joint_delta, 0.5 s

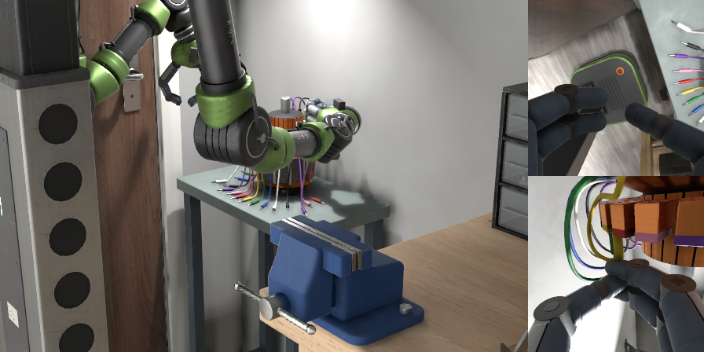R joints -22 6 74 -47 16 -43, 592 127 193, 29 96 3, -96 29 0, 0, tips 0 2 141, 12 0 143, -12 -1 145. L joints 16 -15 140 21 -103 145, 333 272 209, -17 8 -98, 86 -47 -19, 13, tips 0 16 130, 12 -14 131, -12 -14 131. Torso joints 665. Base. Camera -619 -1354 672, 55 77 -32, 81 -59 -1

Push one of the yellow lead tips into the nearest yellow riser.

R504482552366478633500t500521486i500484490m500481489 L500499502500499500501t500500500i500500500m500500500 B500500500
